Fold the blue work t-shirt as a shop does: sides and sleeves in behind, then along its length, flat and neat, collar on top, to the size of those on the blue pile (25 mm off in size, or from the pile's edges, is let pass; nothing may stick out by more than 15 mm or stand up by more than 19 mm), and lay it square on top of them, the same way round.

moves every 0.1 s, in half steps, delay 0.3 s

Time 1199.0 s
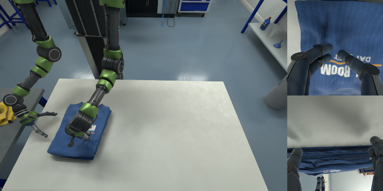C555 R348709340562578501500499600126t500425646i512574647m488574647e352636428 L414694314497600500401497510010t500514646i512487647m488486647e457631395

L504498500499500502500
L511498496500500504500
L520500489500500511500
L529500482502500516500
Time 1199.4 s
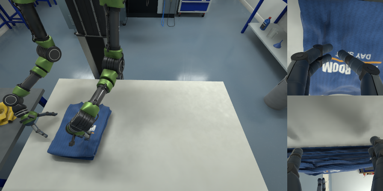C555 R348709340562578501500499600126t500425646i512574647m488574647e352636428 L415693314497600501401497510010t500514646i512487647m488486647e458631395

L537502475501500522500
L543502471503500528500
L544502469503500529500
L542502473504500530500
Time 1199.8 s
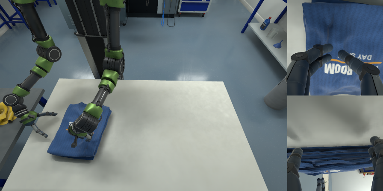C555 R348709340562578501500499600126t500425646i512574647m488574647e352636428 L417693312491600501401491510010t500514646i512487647m488486647e459631395

L536504478504500532500
L528506481502500531500
L521512487502500527500
L514516488501500522500
